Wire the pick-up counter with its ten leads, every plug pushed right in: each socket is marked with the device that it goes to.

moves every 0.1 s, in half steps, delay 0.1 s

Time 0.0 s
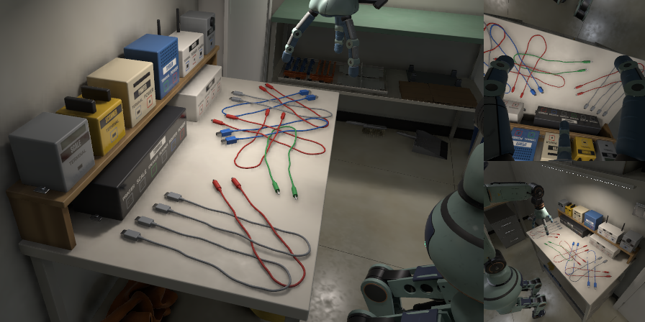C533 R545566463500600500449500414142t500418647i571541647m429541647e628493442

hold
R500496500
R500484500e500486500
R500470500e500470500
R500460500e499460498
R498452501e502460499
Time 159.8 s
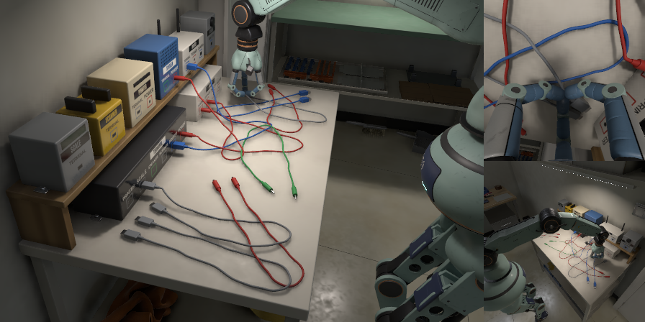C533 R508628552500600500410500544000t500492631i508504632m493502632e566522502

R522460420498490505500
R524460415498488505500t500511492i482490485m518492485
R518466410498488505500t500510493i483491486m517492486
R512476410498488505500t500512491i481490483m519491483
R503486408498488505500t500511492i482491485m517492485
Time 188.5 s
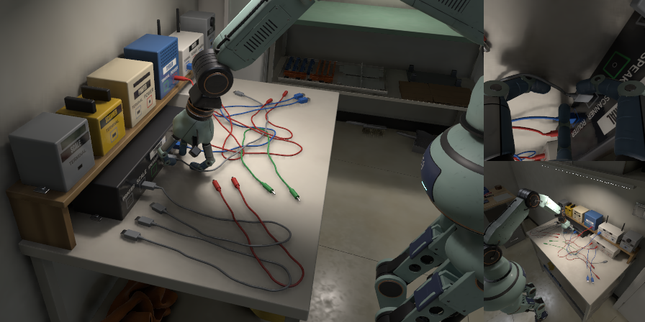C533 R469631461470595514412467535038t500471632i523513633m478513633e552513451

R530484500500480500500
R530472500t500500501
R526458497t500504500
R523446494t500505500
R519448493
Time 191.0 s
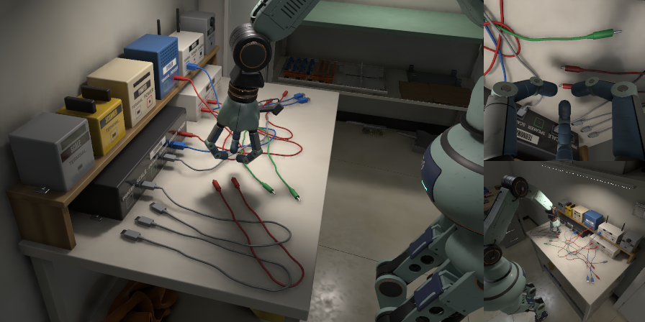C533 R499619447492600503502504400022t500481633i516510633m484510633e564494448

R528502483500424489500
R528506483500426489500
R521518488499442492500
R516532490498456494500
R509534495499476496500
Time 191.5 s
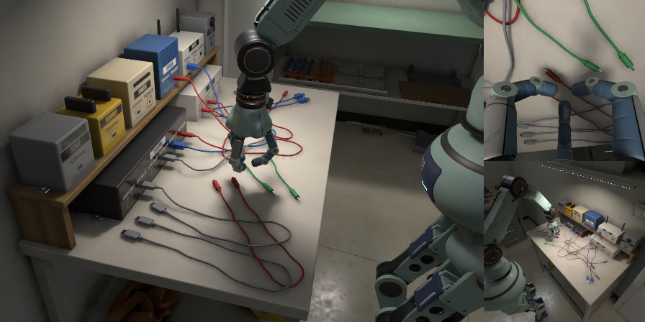C533 R505623443499600500558501418022t500481633i516510633m484510633e563495447

R504530499499490498500
R500516500
hold
hold
hold
R509506507500496500500t500503499i498498499m503498499
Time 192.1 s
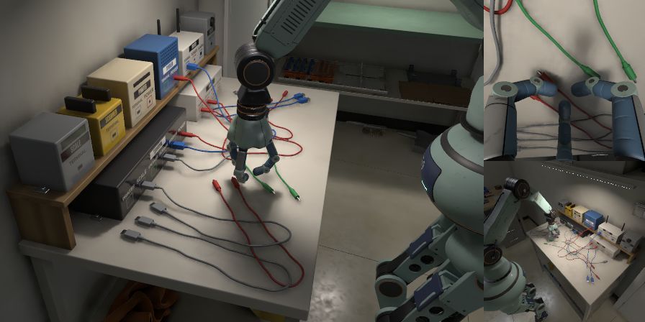C533 R506627443500600500561500421022t500481633i516510633m484510633e561498447

R520516514500492500500t500507496i492495495m508495495
R528526519500488500500t500503499i496498498m504497498
R532532523500486500500t500507497i491495495m508495495
R521532516500490500500t500498502i503502503m497502503
R511530507500494500500t500497502
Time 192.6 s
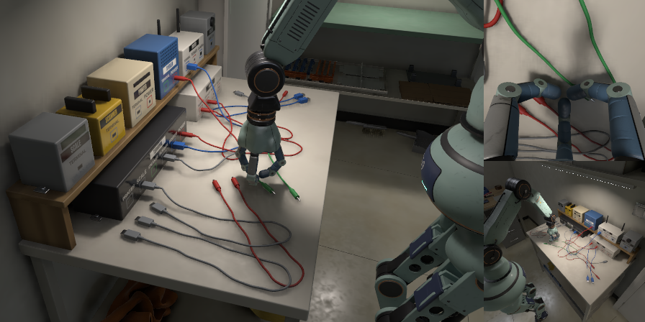C533 R512634447500600500569500427006t500488630i509505629m491505629e560499449

R503522501
R500514500
hold
hold
Rt500505501i497498501m503498501
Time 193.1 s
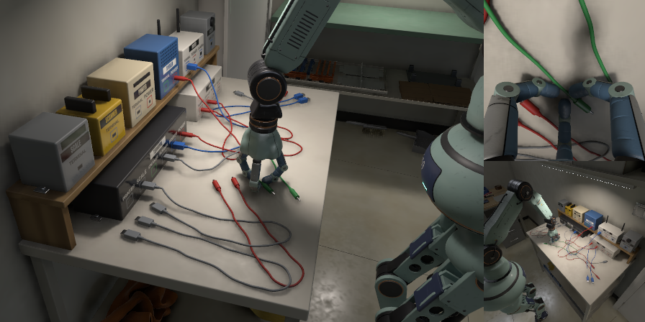C533 R513637447500600500570500428015t500484632i514508632m487508632e559501449

hold
Ri496498501m503498501
Rt500504500i496498500m504497500
Rt500504500i496498500
Rt500504500i496497500m504498500
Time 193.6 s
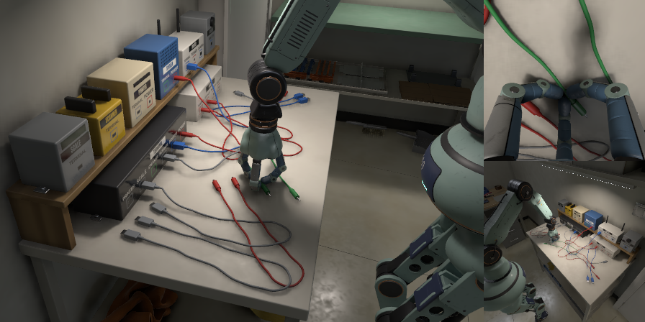C533 R513637448500600500570500428005t500490632i510506632m491505632e559501449

Rt500504500m504498500
Rt500505500i500499500m505498500
Rt500501500
Rt500499500m505498500
Rm505497500
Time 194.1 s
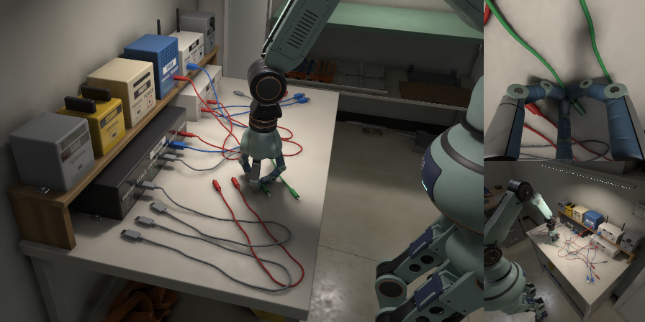C533 R512637447500600500570500428002t500493633i510506633m493503633e559501449

Ri499500500m505498500
Rm505498500
Rm506497499
Rt500505496i492497495m507496494
Rt500510493i486493489m513493488
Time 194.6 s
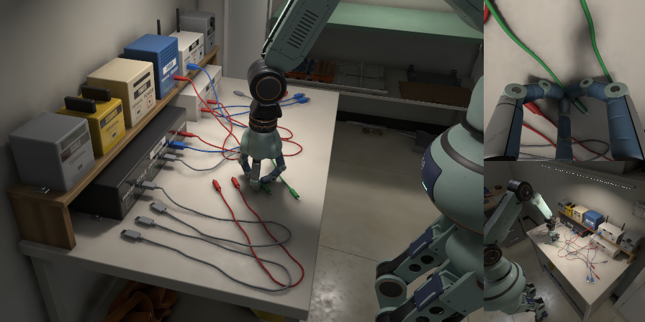C533 R512637447500600500570500428002t500491633i511505633m495502633e559501449

Rt500514490i481490484m518490483
hold
Rt500512491
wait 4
R500500500
R499494503
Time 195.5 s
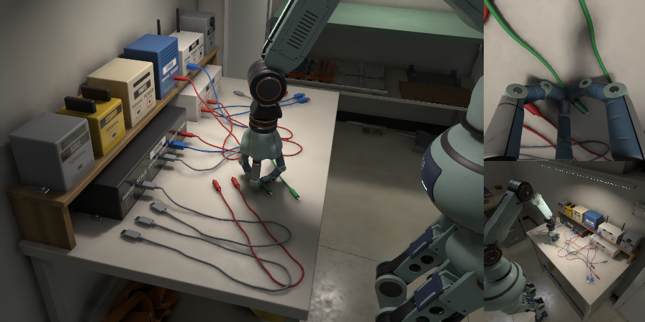C533 R513637447500600500570500428000t500493631i510505632m495502632e559501449

R497486503t500510492i484492487m516492486
R493474505t500507495i489495492m511494491
R492460507t500505497i491496495m509496494
R494464506
R497480503i491496494
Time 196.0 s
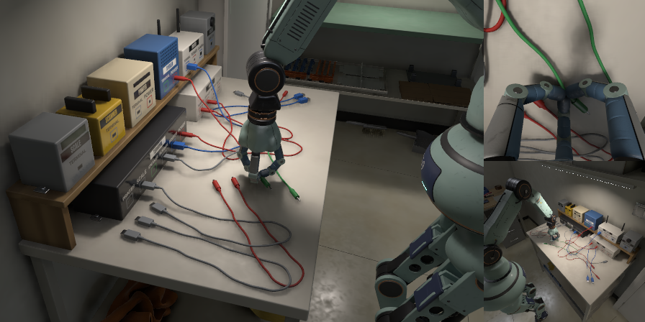C533 R511630449500600500570500428000t500493632i510505633m495502633e562496450

Rm510495493
hold
hold
R494500496500510500500
R486496490500522500500t500509494i487494490m514493489
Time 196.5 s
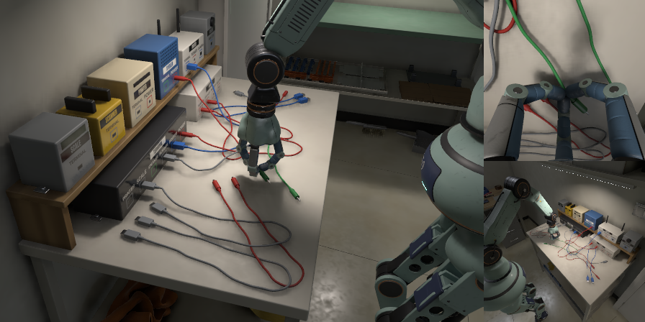C533 R511629449500600500567500426000t500493632i510505633m495502633e562496450

R475492484500538500500t500511492i484492487m516492486
R466490476500554500500
R459490470499562503500t500512491i482491485m518490484
R457490471499564503500t500514489i479489482m521489480
R457488471498566501500t500516486i477488478m523487476
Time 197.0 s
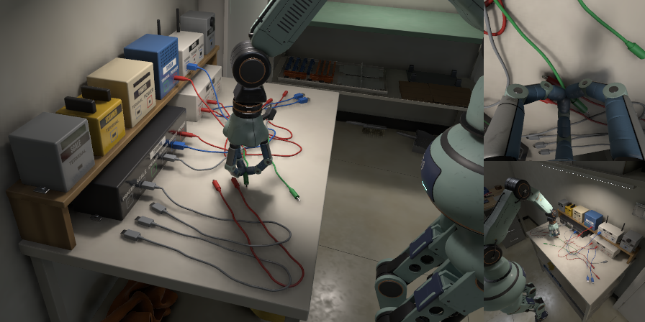C533 R501626442499600500524500403000t500493632i510505633m495502633e560499446

R457488469498566501500t500519484i475487474m526486472
R455488470499568503500t500520481i473485470m528485468
R455486470499568503500t500522479i471484466m529484464
R457488471496566501500
R458488473496568501500t500520481i473485470m527484467
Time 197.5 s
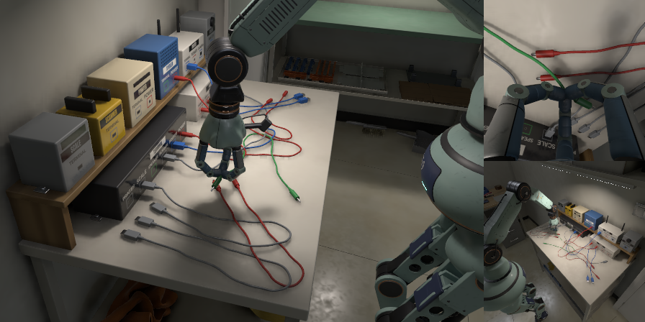C533 R489623434498600499462498407000t500494631i508504632m497503632e557504442

R461492480496570501500t500521481
R469498490498568501500t500522480i472485468m528483465
R482508509498570501500
R490514525499572503500
R495518534499572503500m528483464
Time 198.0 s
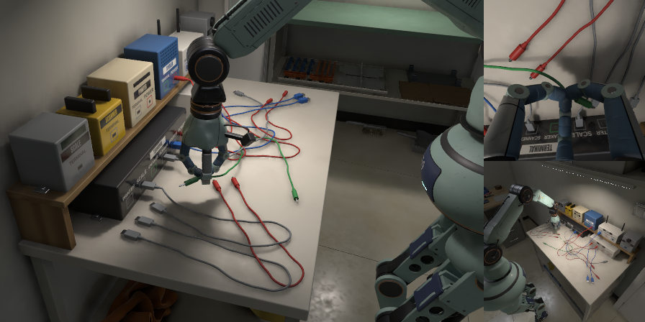C533 R482623434496600499413496450000t500495631i508504632m497503632e554509442

R496520536498570501500
R489522534498558501500
R477524530498544501500
R465526521498524501500t500520481i473485470m526483467
R459526515501508502500t500518485i476487476m523485473
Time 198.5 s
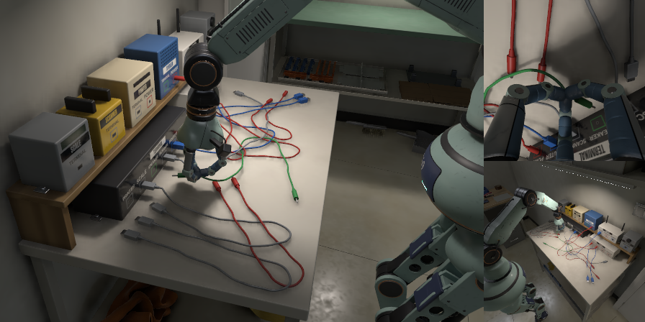C533 R477629442496600499400496495000t500495631i508504632m497503632e550516446

R465520510t500514488i480489481m520487479
R479512506t500511492i484491487m516489485
R490506502i485492488m515490486
Rt500511492
R500500500500500500500i484492487m516490485
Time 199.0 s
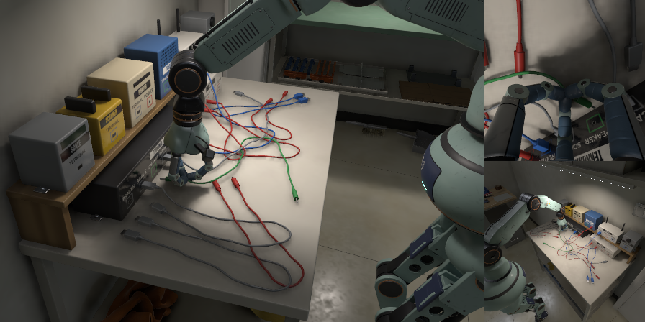C533 R472632444495600500400495496000t500494632i509504633m496503633e548523447

hold
hold
hold
hold
R494494502501514502500
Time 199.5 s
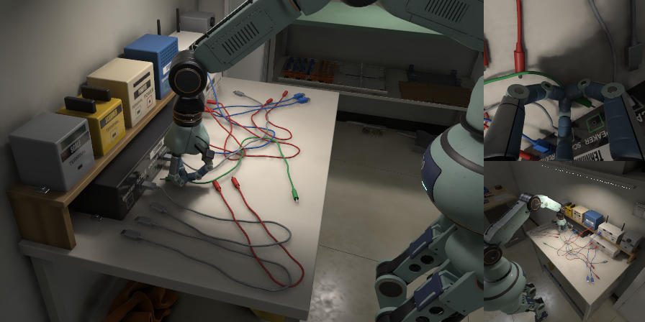C533 R472632444495600500400495496000t500494632i509504633m496503633e548523447

R489488504500526506500
R486486503501530508500
R489488504501526508500
R492494503499516504500
R496498501
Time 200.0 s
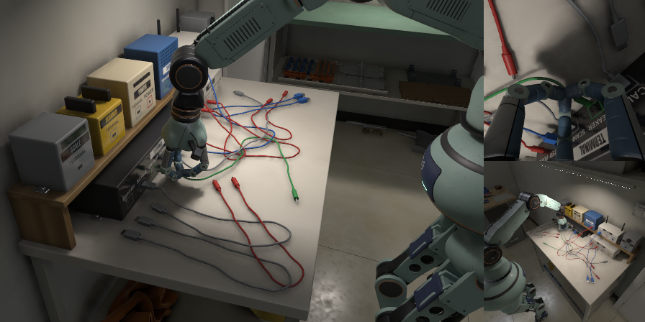C533 R469629445490599502402490518000t500494632i509504633m496503633e548521446

hold
hold
R499502503499500498500
R496504506501502496500
R494506506
R495506504499500498500
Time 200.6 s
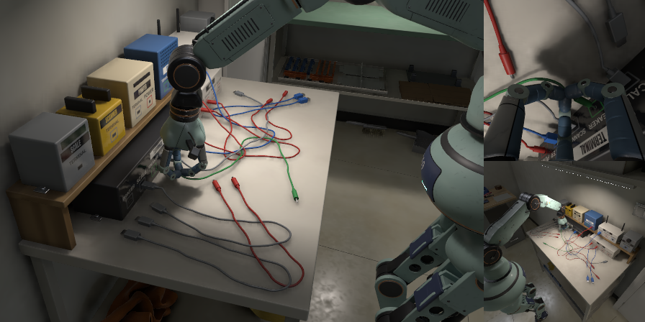C533 R468630446492600502402492519000t500494632i509504633m496503633e547524447

R496506506
R496504506
R495504504
R497504503
hold
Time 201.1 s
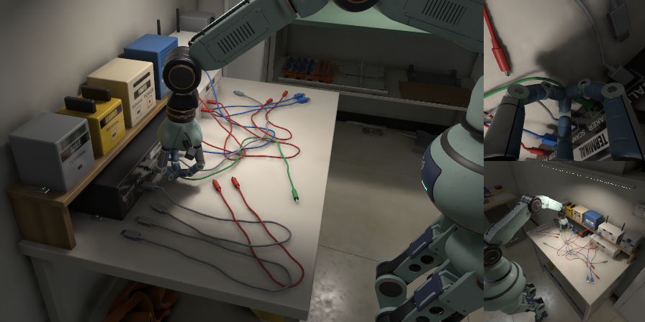C533 R467631447492600502402492519000t500494633i509503633m496503633e547526448

R498502501t500513490i482492485m518489483
Rt500515487i479490481m520487478
Rt500517485i477489477m523486474
Rt500520481i474487471m526484468
R497498499500502500500t500522479i472486468m528483464
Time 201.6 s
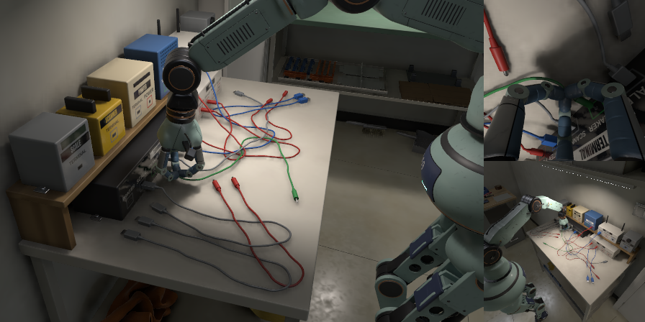C533 R467632447492600502402492519000t500494632i509503632m496503633e547526448

R496496499499504498500t500523478i471485466m528483462
R494494500499504498500
R494496500499504498500
R492496501
R488498502
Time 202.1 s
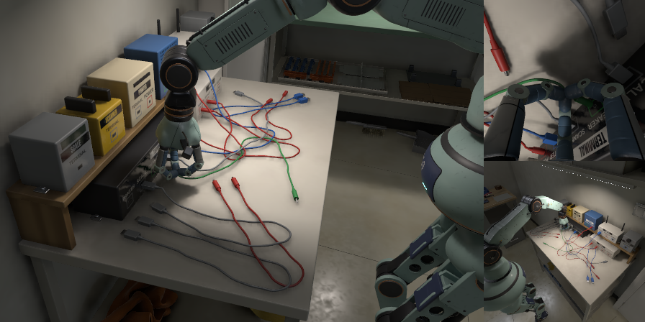C533 R466631447494600501403494522000t500494632i509503632m497503633e546527448

R484498504
R486500503
R484500504
R482500504
R479500506
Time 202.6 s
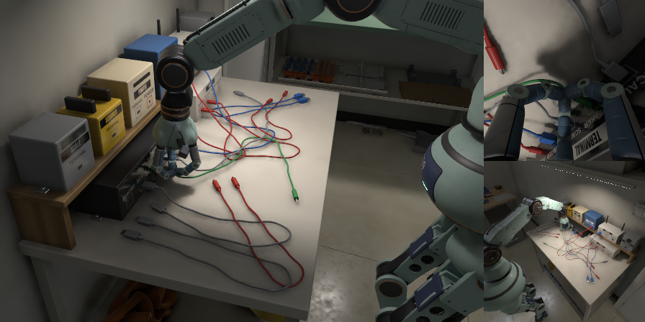C533 R465631447494600501403494522000t500493632i509502632m496502633e546530448

R477498506
R477500508m529485463
R481502507
R482502504
R482502504
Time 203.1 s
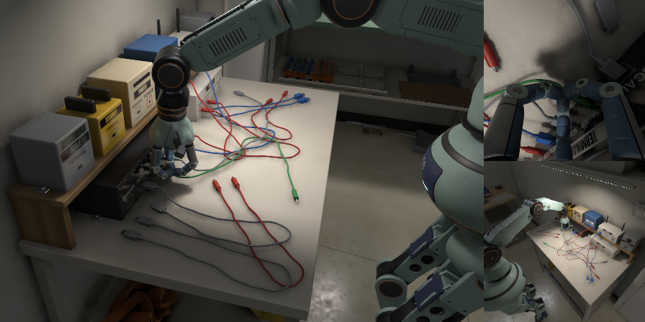C533 R463631448494600501403494522000t500492633i508500632m496500633e545533448

R482496502i472488467
R484492502
R490492502
R496496501
R500498500
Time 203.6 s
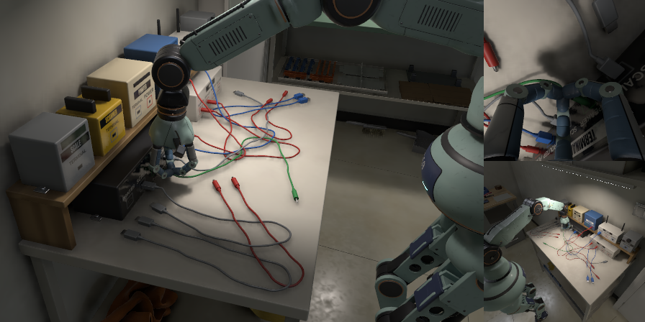C533 R463631448494600501403494522000t500492633i508501632m496500633e545531448

R502498499
R502498499
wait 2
Ri472487468m528485464
Rt500516485i478491478m521489476
Rt500501495i494500493m504499492
Rt500489500i507507500m489507499
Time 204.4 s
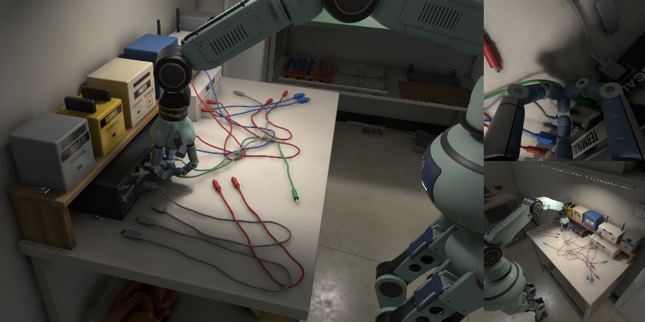C533 R464631447494600501403494522000t500493633i508501632m496501633e546530448

Rt500487501i509508501m487509500
Rt500486502i507510502m487508502
Rt500494501m494504502
Rt500499500i501502501
Rt500502500i499499500
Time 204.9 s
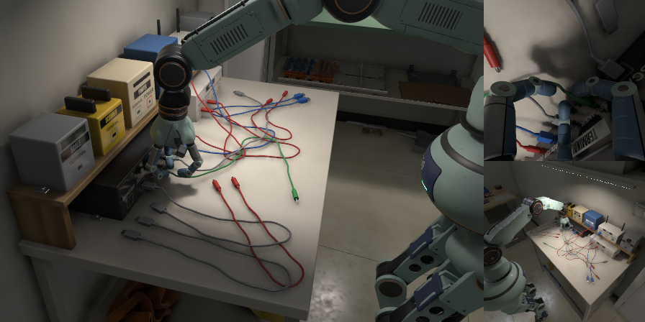C533 R464630447494600501403494522025t500479633i518511633m483510633e546530448

hold
hold
R506494498
R512484498
R519468495
R525456493
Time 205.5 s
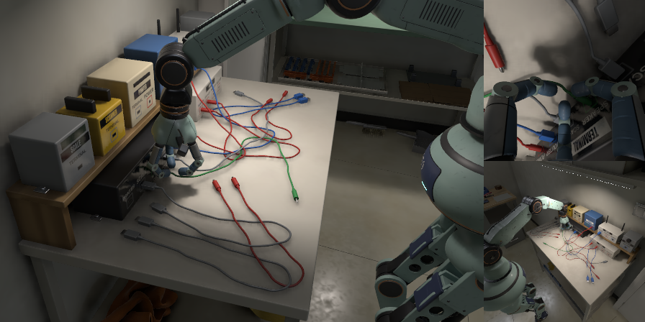C533 R465628447494600501403494522023t500481633i516510633m483510633e547525447

R535448491
R541446489
R531460493
R519474495
R508490497
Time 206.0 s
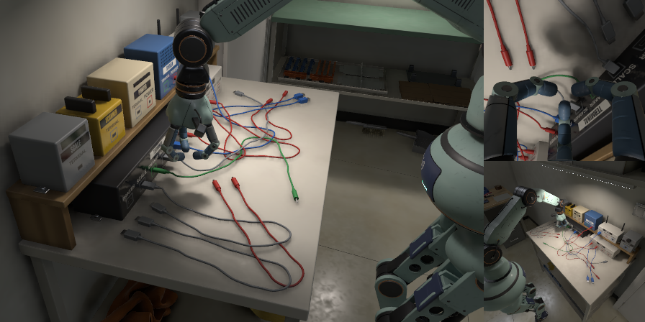C533 R474616445493600501403493522023t500481633i516510633m483510633e553510447

hold
hold
R500500500
B500501500
B500505500
B500511500
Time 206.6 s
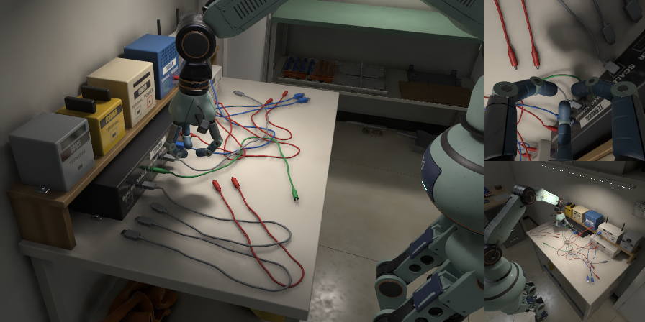C533 R475615444494600501403494522023t500481633i516510633m483510633e553509446

B500519500
B500525500
B500529500
B500532500
B500532500
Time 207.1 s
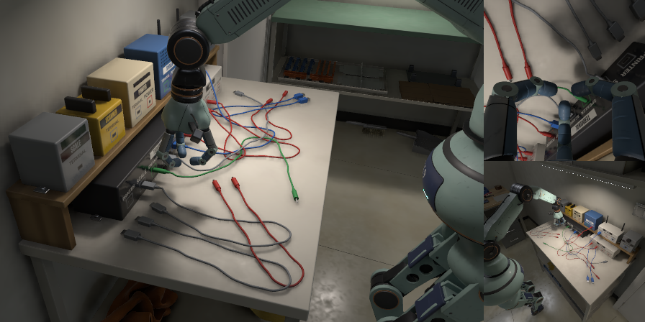C533 R471615432494600501403494522023t500481633i516510633m483510633e550509433

B500528500
B500523500
B500517500
B500509500
hold
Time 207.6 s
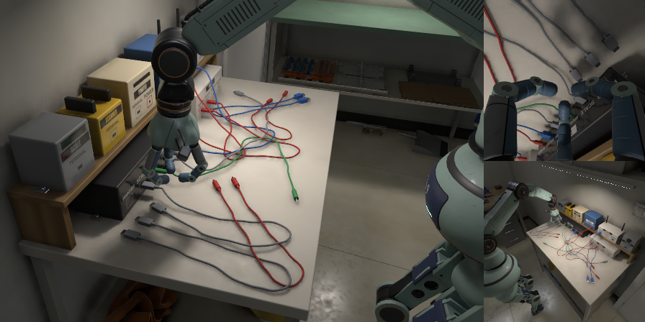C533 R468615419494600502403494522023t500481633i516510633m483510633e547509422

hold
R487506488499498498500 B500500500
R471516468500494494500
R458536454499492492500
R455550457497492492500
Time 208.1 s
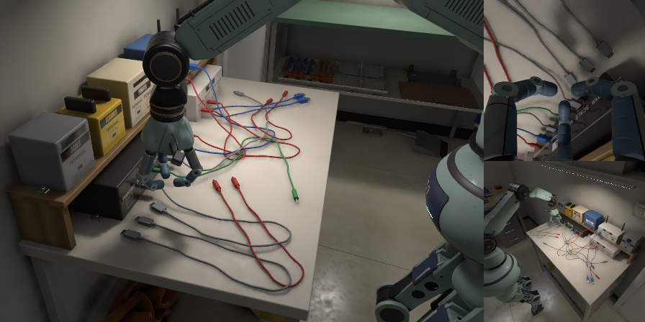C533 R463618415497600501402497519023t500481633i516510633m483510633e542520419

R471548474498494494500
R490538489
R497520497
hold
R500500500
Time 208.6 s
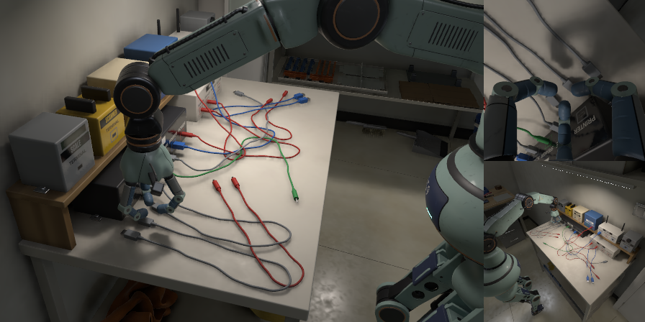C533 R458627410500600500401500516023t500481633i516510633m483510633e538532417

hold
R499500498t500505500i496498500m504497500
R500506487t500506496i492495495m508495495
R499516473t500504500i497498500m504498500
R498526460500498500500t500507495i490494493m510494493
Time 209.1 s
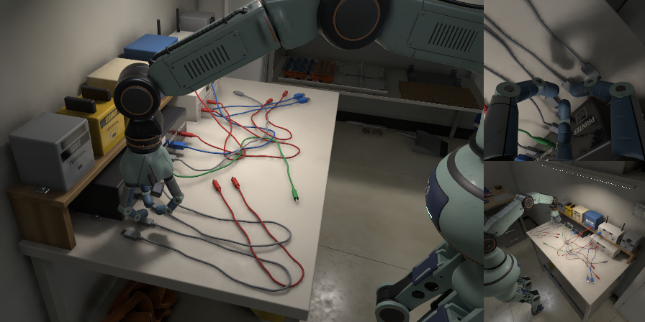C533 R458628408500600500401500516012t500486631i512507631m488507631e538534415

R498532454t500498502i501501502m499501502
R498532467t500498501i502501502
R498530484t500497503
R500522494
R499514498
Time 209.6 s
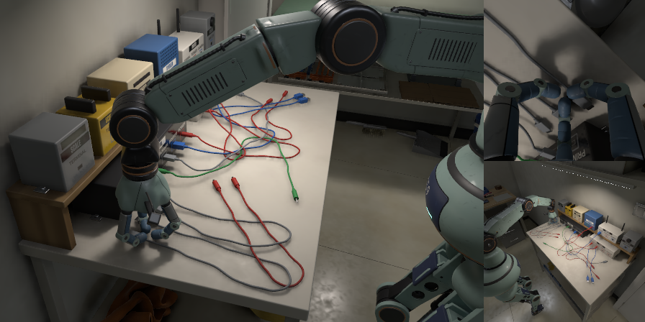C533 R458636400500600500401500515011t500486632i511506631m488507632e537541411

R500510500i502501502
Ri503502503
hold
Ri504502504
Rt500505500i499500503m504497500
Ri499499503
